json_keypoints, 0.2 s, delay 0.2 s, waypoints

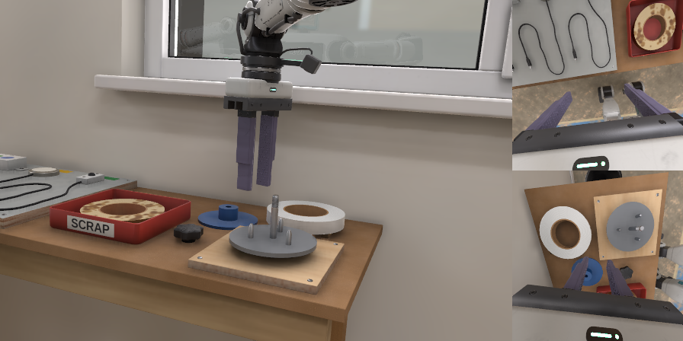R 561 -245 92, -1 0 -100, -97 23 1, 44. L 341 185 181, 0 0 -100, 0 -100 0, 128. Base. Camera -161 -528 253, 92 36 -18, 37 -93 6
{"right": {"points": [561.6, -245.7, 212.1, 592.2, -252.6, 91.9, 529.7, -237.7, 92.3]}, "left": {"points": [341.1, 185.3, 301.1, 341.3, 111.2, 181.1, 341.3, 259.2, 181.0]}, "base": [0.0, 0.0, 0.000]}

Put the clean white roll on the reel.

{"right": {"points": [579.2, -294.9, 202.3, 610.9, -299.6, 82.3, 547.3, -289.9, 82.3]}, "left": {"points": [341.3, 185.0, 300.6, 341.4, 111.0, 180.6, 341.4, 259.0, 180.7]}, "base": [0.5, 0.0, 0.000]}
